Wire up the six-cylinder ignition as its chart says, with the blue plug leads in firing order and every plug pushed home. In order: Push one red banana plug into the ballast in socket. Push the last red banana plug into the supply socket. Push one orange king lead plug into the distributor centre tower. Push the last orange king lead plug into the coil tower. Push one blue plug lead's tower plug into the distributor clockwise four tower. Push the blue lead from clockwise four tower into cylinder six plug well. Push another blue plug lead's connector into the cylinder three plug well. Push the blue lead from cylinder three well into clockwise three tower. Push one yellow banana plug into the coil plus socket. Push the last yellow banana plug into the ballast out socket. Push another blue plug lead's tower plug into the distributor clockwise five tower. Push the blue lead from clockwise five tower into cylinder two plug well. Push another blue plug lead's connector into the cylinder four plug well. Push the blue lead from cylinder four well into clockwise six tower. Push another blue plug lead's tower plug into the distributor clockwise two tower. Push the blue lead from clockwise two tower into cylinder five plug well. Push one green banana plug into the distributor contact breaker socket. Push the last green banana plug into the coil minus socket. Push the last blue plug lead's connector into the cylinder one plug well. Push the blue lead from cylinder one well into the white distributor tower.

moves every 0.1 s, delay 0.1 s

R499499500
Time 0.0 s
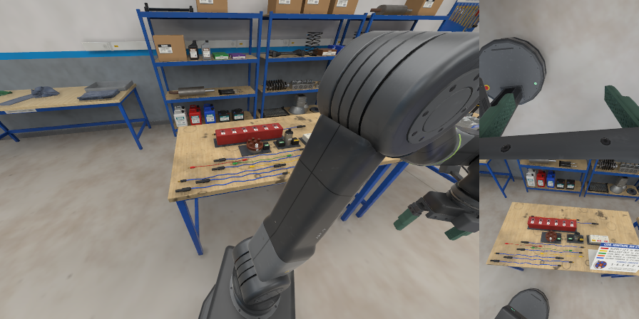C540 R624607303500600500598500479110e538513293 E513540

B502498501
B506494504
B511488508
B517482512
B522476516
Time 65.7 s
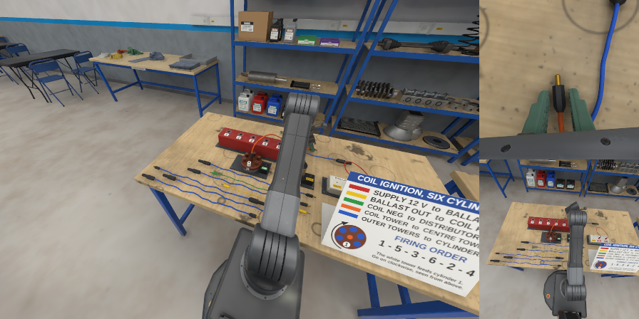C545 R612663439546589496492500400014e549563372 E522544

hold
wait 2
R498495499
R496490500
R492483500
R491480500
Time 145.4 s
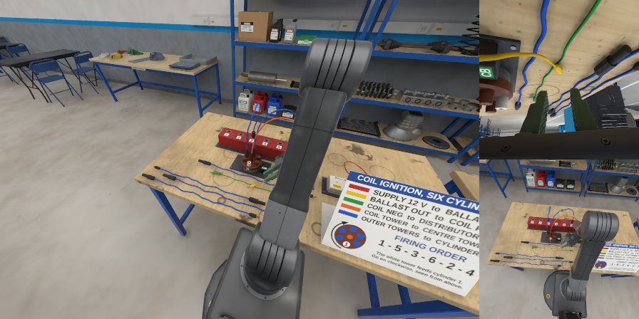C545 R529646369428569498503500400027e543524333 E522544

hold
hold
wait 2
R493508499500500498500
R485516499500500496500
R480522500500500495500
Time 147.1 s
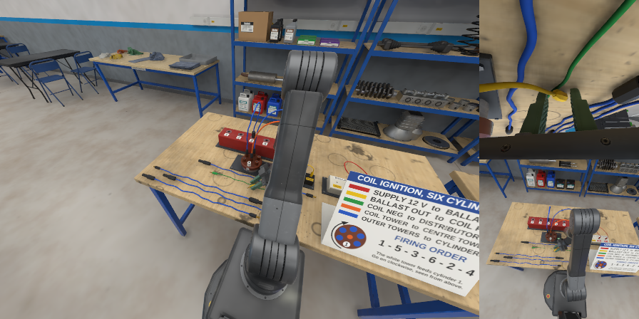C545 R515663369433574498503500400027e537530345 E522544

hold
hold
R501499499
hold
hold
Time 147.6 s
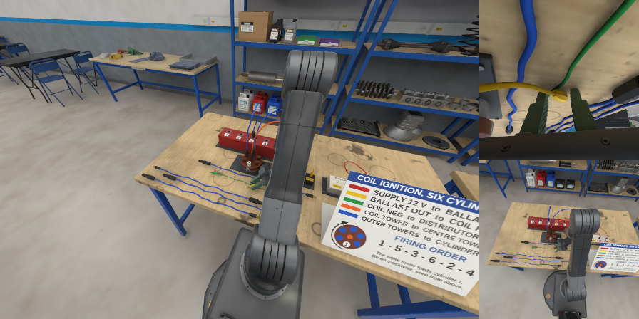C545 R515663369433574498503500400027e537530345 E522544

hold
R499499499500494501500
R498498498500488502473
R498499498500491501500
hold
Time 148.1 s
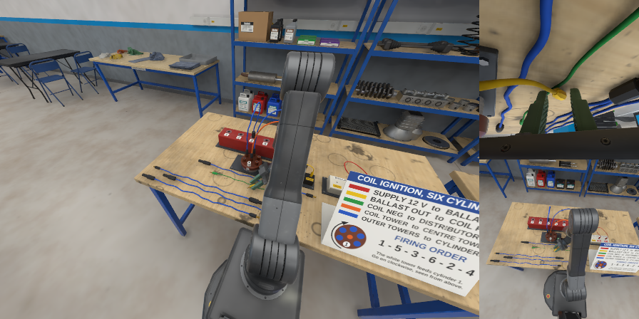C545 R515662369433573490514500401027e536531347 E522544

R500499499
hold
hold
R500499499
R502496499
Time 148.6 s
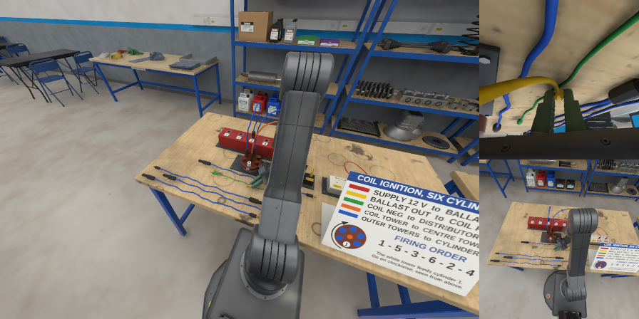C545 R515662369433573490514500401011e536531347 E522544

R504491500
R506484501
R508480502
R506486501
hold
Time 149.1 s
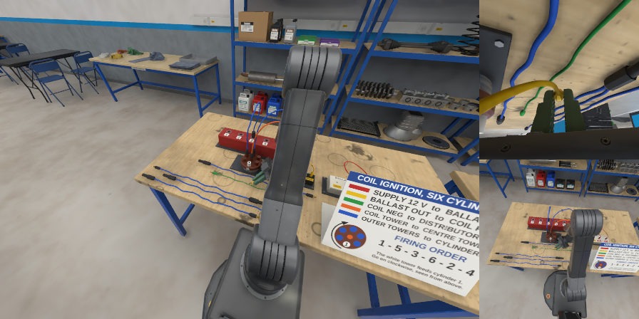C545 R518655370433573490514500401011e537527341 E522544

hold
hold
R501484499501498496500
R504470499503496491500
R507469498505491490500
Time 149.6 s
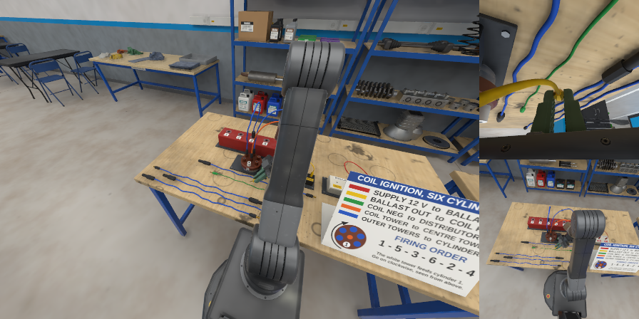C545 R519649370438578490517501401011e533522333 E522544

R510476499506487491500
R513479500507485493500
R516480499507484494500
R517481499508484494500
R518482499509485495500
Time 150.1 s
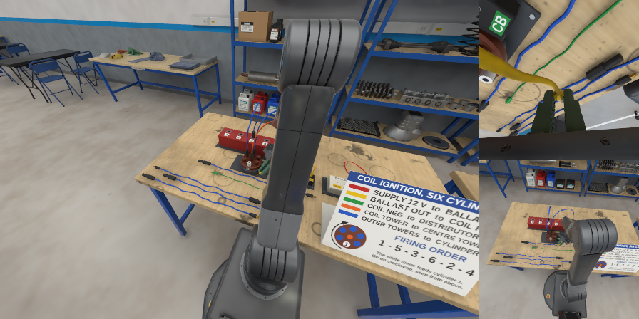C545 R526637370453587486544510411011e529516321 E522544

R520483499509485496500
R522484499509485497500
R524484499510485498500
R524484499510485498500
R525485499510485499500
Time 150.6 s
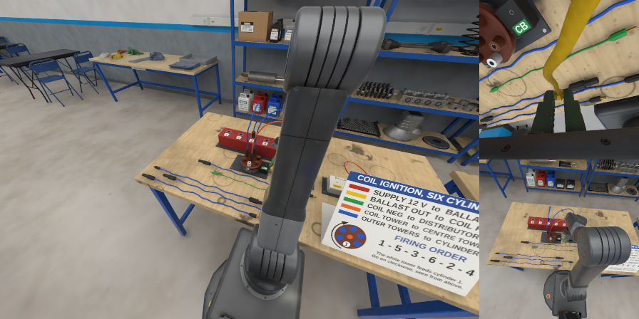C545 R538628370460591491568522430011e530513313 E522544

R527486499510484499500
R528487499510484499500
R529488499509485500500
R530489500509485500500
R531490500509484499500
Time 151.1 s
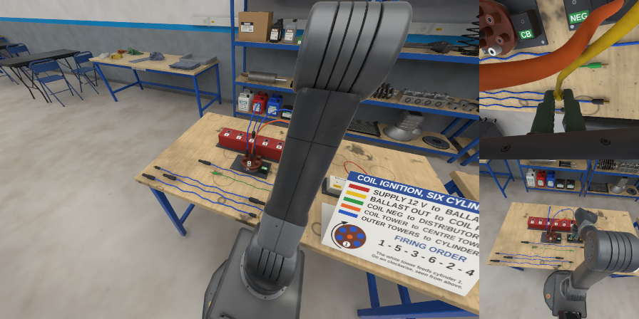C545 R554621370462593496585533458011e533512310 E522544

R532492499509484499500
R533493499508484499500
R533495499508484498500
R533496499508484498500
R533498499509485497500
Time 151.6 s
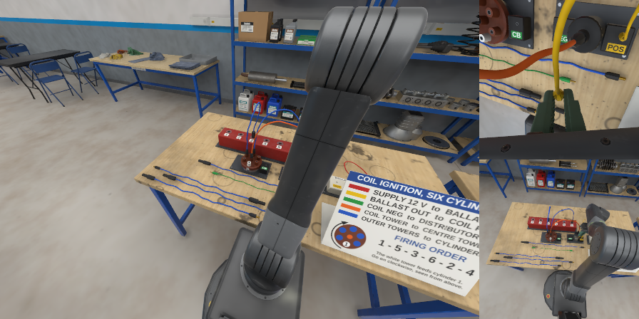C545 R572618370465594500593535492011e540514311 E522544

R533501499509485496500
R533503499509485496500
R532505499509485496500
R531507498510485495500
R529509498510485495500
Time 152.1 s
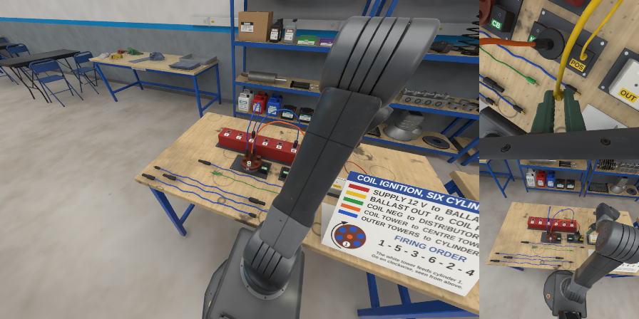C545 R590620370470595508593527525011e547516314 E522544

R528510498511486495500
R527512498511487496500
R526515498512487497500
R525517499512487497500
R524519498513487497500
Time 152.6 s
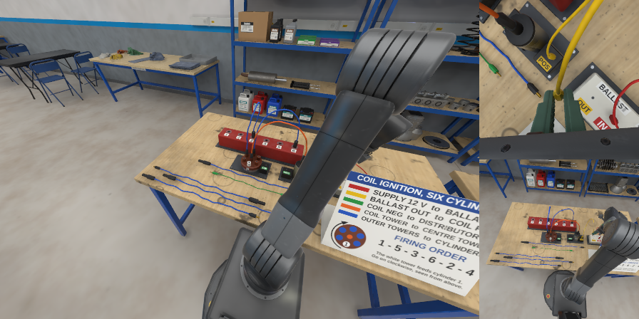C545 R606628370472594521584513553011e557520316 E522544

R522521497513488499500
R520525497514493501500
R517527498515498502500
R512524498514501503500
R505518498511501504500
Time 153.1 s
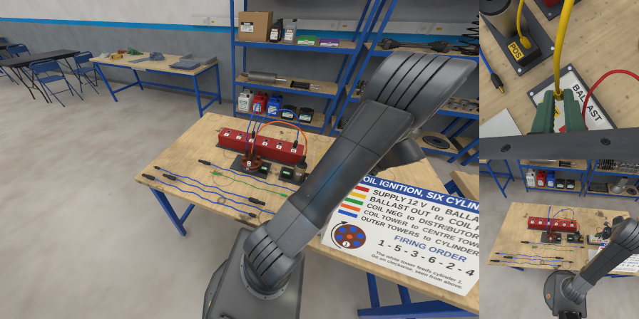C545 R616641369467585541578500563011e572527317 E522544

R501510499
hold
R498499500500500500500
hold
hold
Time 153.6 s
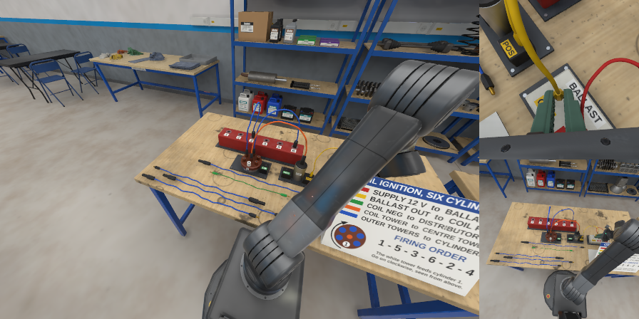C545 R616644369465582545578499563011e575529317 E522544

R498503500
R498507500
R498509499
R498509499
hold
hold
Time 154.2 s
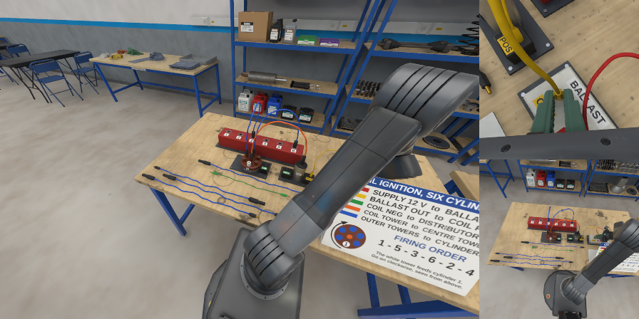C545 R616648369465582545578498563011e577531319 E522544

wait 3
R498499499
hold
hold
R497504499
R497509499
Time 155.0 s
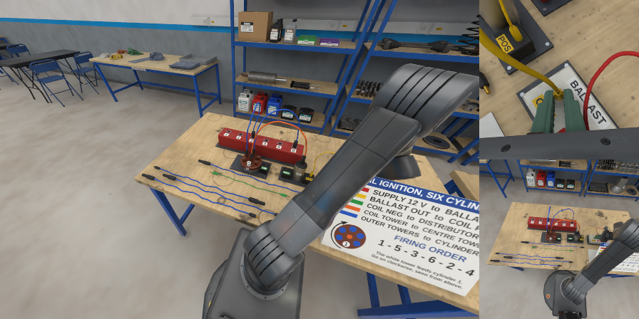C545 R616648369465582546578498563011e577531319 E522544

R497512500500499501500
R497512500
R497510500
hold
hold
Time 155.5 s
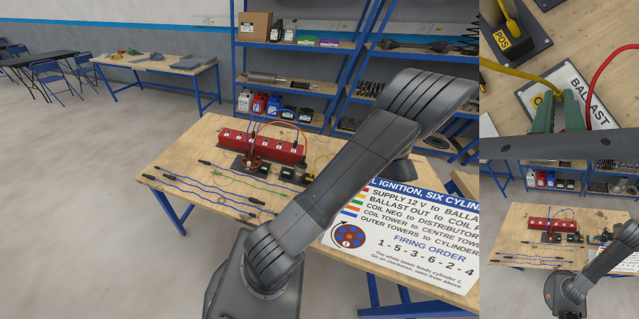C545 R616651369464581546578498563011e580533320 E522544

hold
R497507500
R497503500499500500500
R497499500500500500514
R497499500500500500508
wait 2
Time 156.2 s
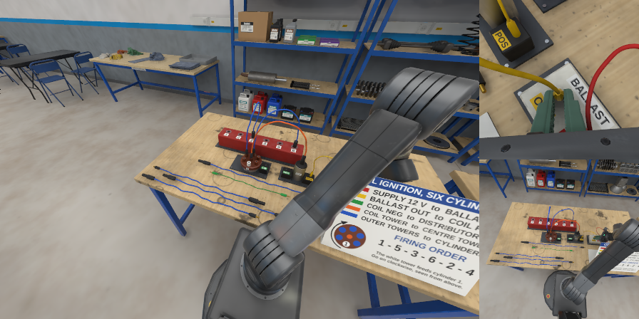C545 R616651369465581546578498563011e579532319 E522544

hold
R499499499
R500497498
R502488494497499498500
R504478490493497494500
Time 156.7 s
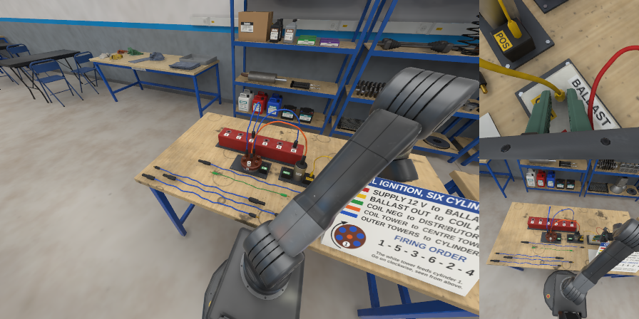C545 R616650368465582546578498563019e578531319 E522544

R503468490490496491500
R499463491489495490500
R494461491489494490500
R490460492489494490500
R486461494489494489500
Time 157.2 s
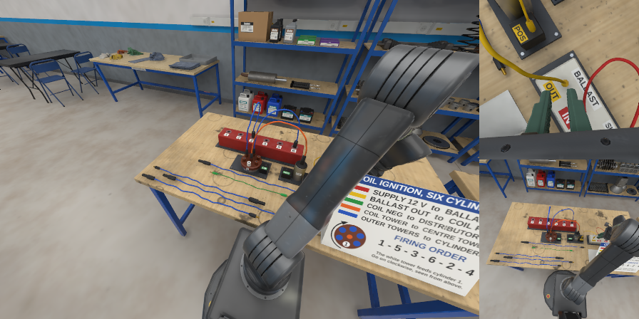C545 R616632363476593527571498570019e561520314 E522544

R481464494489494488500
R478468494489494488500
R475472494489493488511
R472478495490493488500
R470483495490493488500
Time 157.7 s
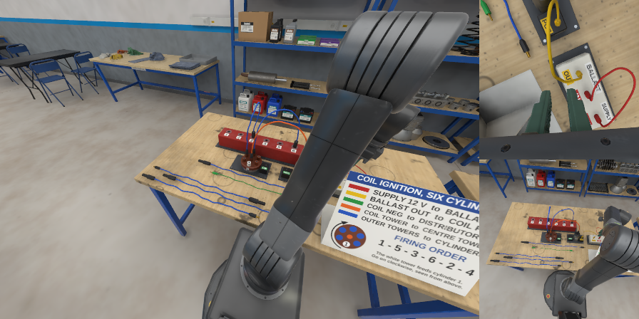C545 R605614360497600505562498579019e540512305 E522544

R468490496490494487500
R467497497491494487500
R466504498491494487500
R466510499491494487500
R467517501492494487500
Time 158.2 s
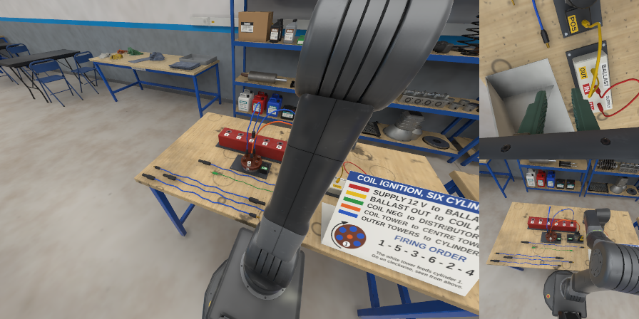C545 R588612358522597489552498586030e529510299 E522544

R469523502492494488500
R471528503493494488500
R473531504493495487500
R477534505493495487500
R481537505494495488500
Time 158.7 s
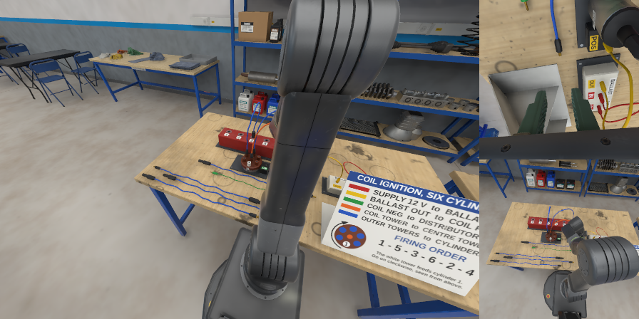C545 R572626360548585479542499591030e524513313 E522544

R487537504494496488500
R492535502495497488500
R499532500496498490500
R504525498497500492500
R504514498498500496500
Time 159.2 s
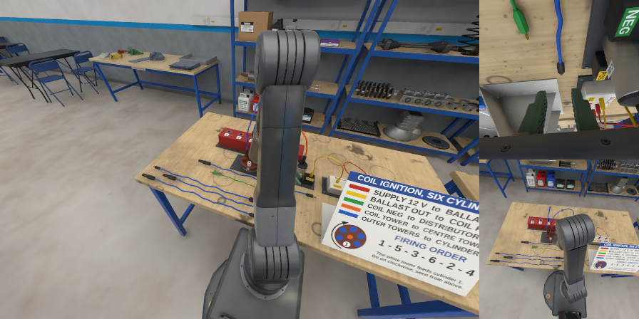C545 R567645361566570474536500593030e520524338 E522544

hold
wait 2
R500500499
hold
R501500499
R502500499
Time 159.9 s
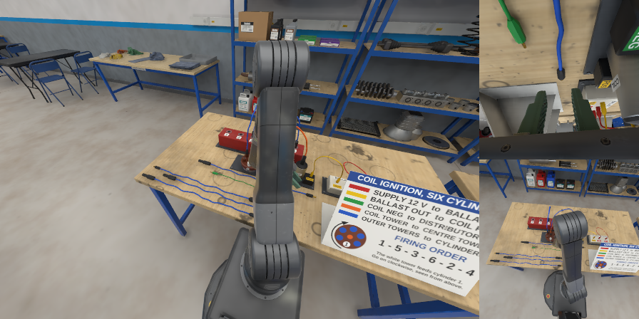C545 R568648361568569474536500593030e520525340 E522544

hold
hold
hold
R508506497501500502500
R517513494502501504500
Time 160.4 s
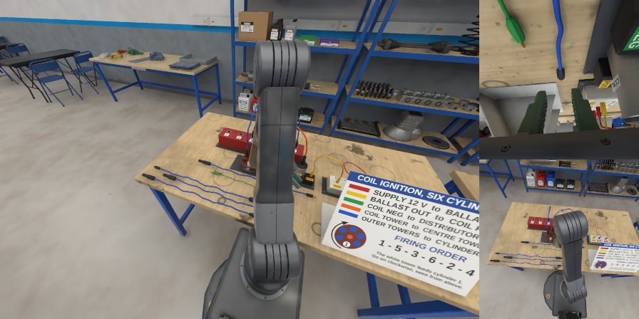C545 R570649361567570474536500593030e521525340 E522544

R522519492503501506500
R523521492503500507500
R521521492
R518519492501500501500
R513514494
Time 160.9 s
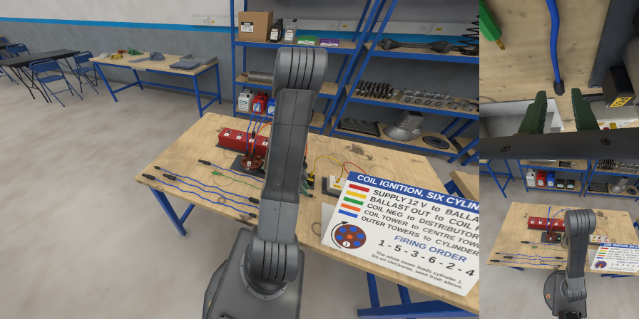C545 R581660357561576476537500593030e533530346 E522544

R509510495
hold
hold
hold
hold
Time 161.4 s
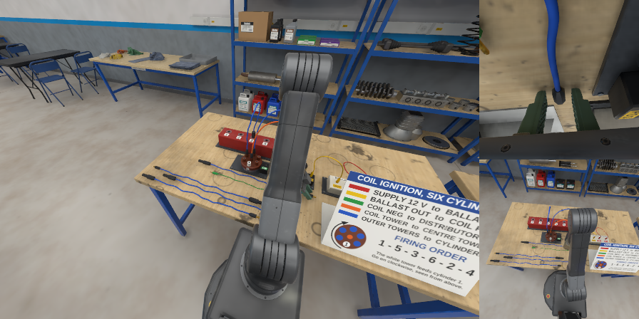C545 R583663356561576476537500593030e536531348 E522544

R500500499
hold
R500500499500500500470
hold
hold
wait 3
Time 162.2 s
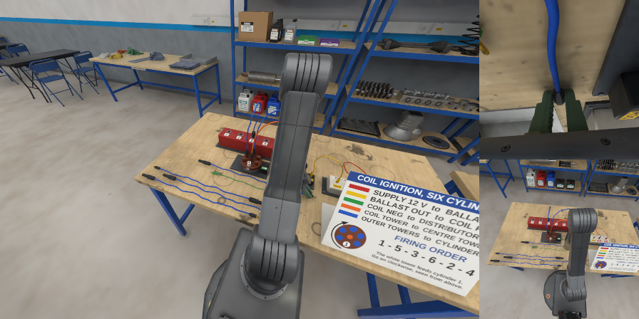C545 R584663356561576476537500593014e536531348 E522544

R499497500
R498493500
R497486501
R495479501
R495481501
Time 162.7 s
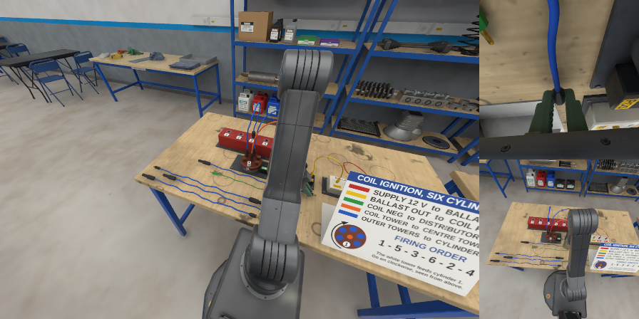C545 R582657357561576476537500593014e533528343 E522544

hold
R500498499
hold
hold
hold
R499493500503502505500
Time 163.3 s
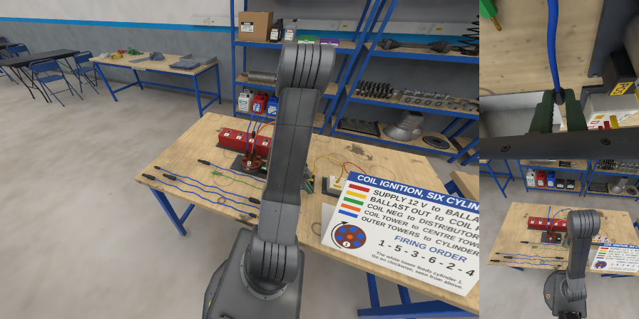C545 R582655357561576476537500593014e532526341 E522544

R497487500506504511500
R494485499509506513500
R492485499510507513500
R488485500511507513500
R485485501512506512500
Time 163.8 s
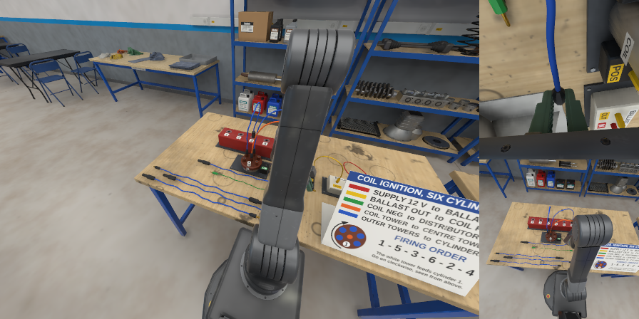C545 R579648357542589483546496589014e532517324 E522544

R484485502512506511500
R482485504513506511500
R480485505513505511500
R479485506513505511500
R478485509513505512500
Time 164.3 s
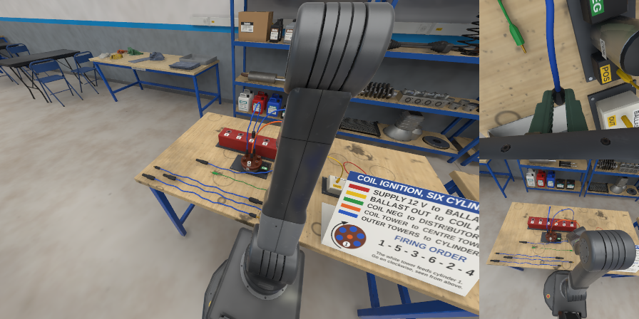C545 R569640359521598502557486581014e528511306 E522544

R477484511512505512500
R476484513512505512500
R476484515512506513500
R476485518511506514500
R476485520510505514500
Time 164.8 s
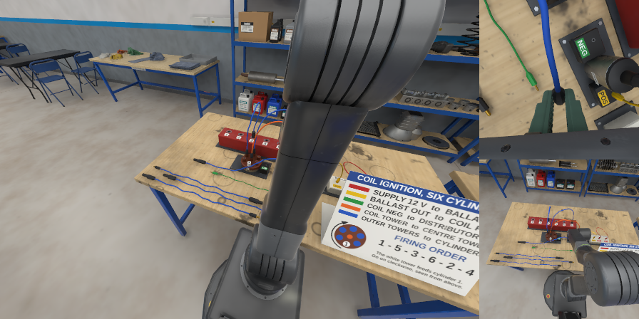C545 R556632366500597524569483570014e525509294 E522544

R476487522509505515500
R477487524509506515500
R477488525509506514500
R477489526510506514500
R478491529510507514500
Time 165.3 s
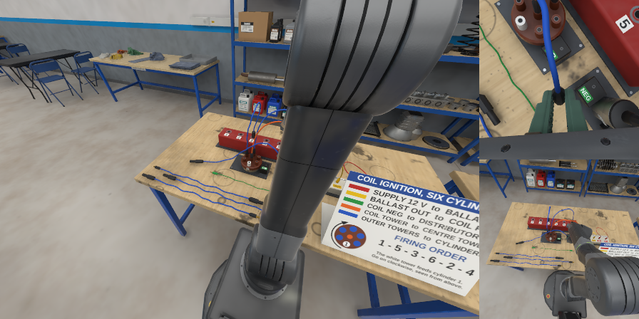C545 R543625379478588541579491560014e525509294 E522544

R479493530510508513500
R479495531511508511500
R479498531512508510500
R481504531512509509500
R483510530511509508500
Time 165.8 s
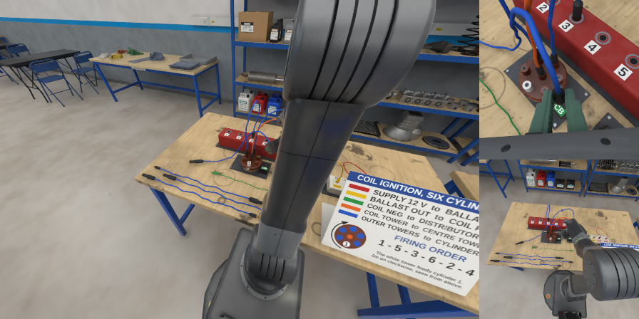C545 R531622396469572562589499546014e527510302 E522544

R487520525507509505500
R490530519503509501500
R494531510501506500500
R498526503500503500500
R501515499
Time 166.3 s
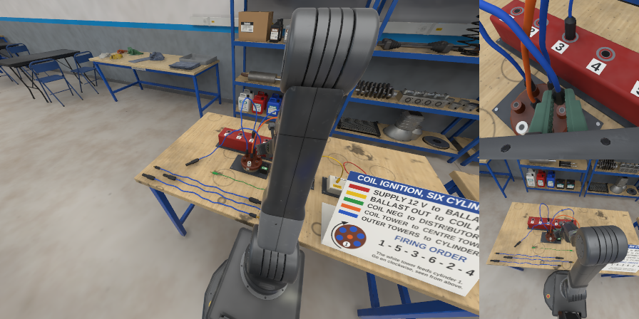C545 R525635406475564572594500533014e530515319 E522544

hold
hold
hold
hold
hold
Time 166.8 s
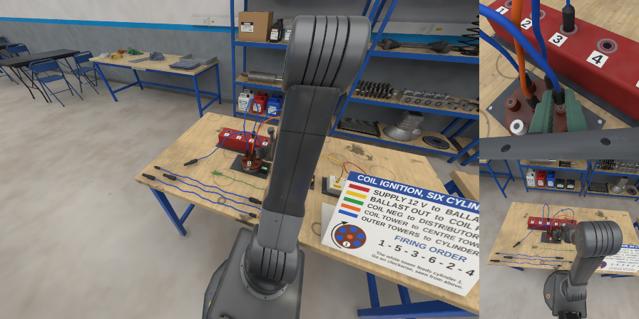C545 R525637406475564572595500533014e531516320 E522544

R500505499
R500511498499500499500
R500512499
R500509499
hold
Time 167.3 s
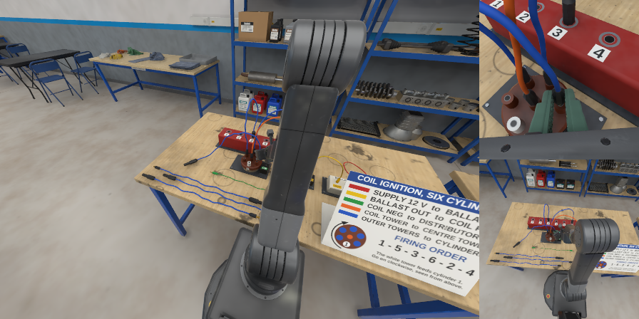C545 R525641406476565572595499533014e532517325 E522544

hold
hold
R500501499
R500505499
R500510499
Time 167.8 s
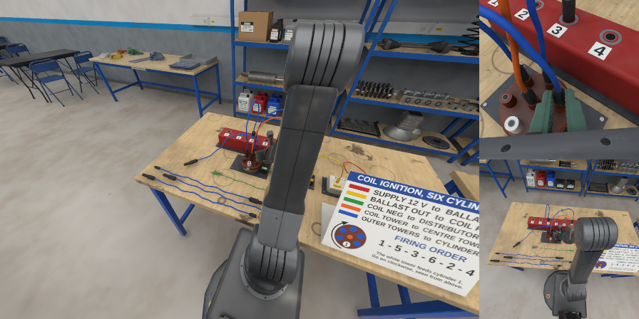C545 R525642406475565572595499533014e533518326 E522544

R500512499
R500513499
R500511499
hold
R500509499498500499500
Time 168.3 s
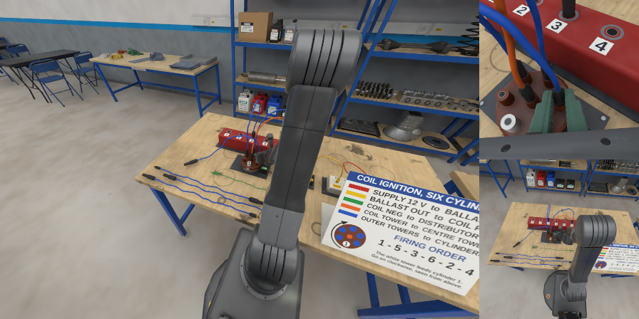C545 R525645407475564573594499533014e535520330 E522544

hold
hold
R500504499499500500500
R499501499500500500514
R499500499500500500508
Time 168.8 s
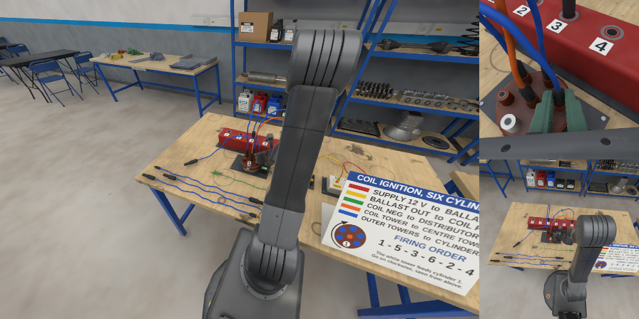C545 R526645406475563574595499533014e535519329 E522544

hold
hold
hold
R500499499
R500498498499500500500
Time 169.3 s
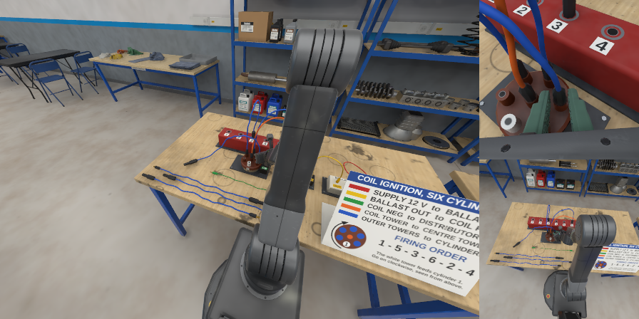C545 R525645406475563573595499533022e535519329 E522544

R502493491498500499500
R505487484496500499500
R506483480495500499500
R505482480494500499500
R504483480493500499500
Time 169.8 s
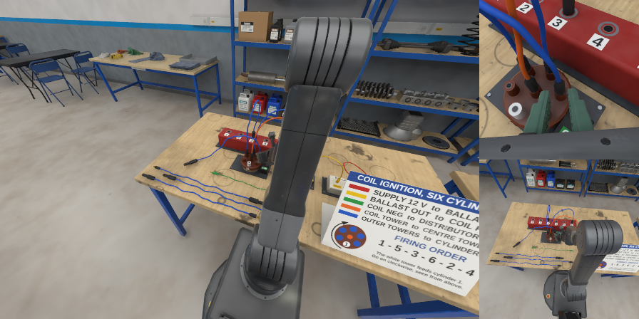C545 R527639399476568569594500533022e530514316 E522544

R503484481493500500500
R501484481492500500500
R500484481491500501500
R497482480489500502500
R493480479486500503500
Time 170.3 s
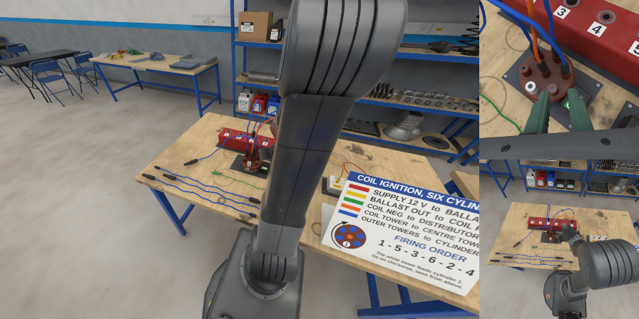C545 R528630389474577558594506533022e524510299 E522544

R488480480485501504500
R484482483484503505500
R479484488484506506500
R476487492484508507500
R472489496485509507500
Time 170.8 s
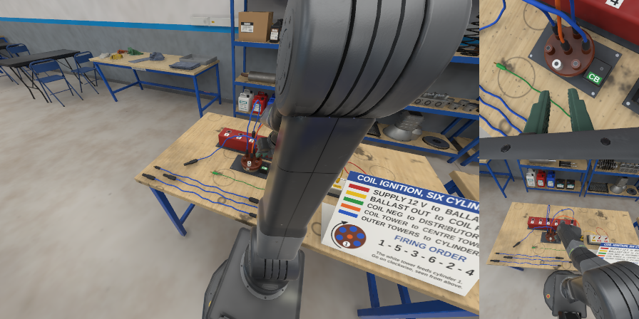C545 R520620380470589536595523523022e522508289 E522544

R469491500486510508500
R465494504486510508500
R463496507486510507500
R461499510487511505500
R460501513488511504500
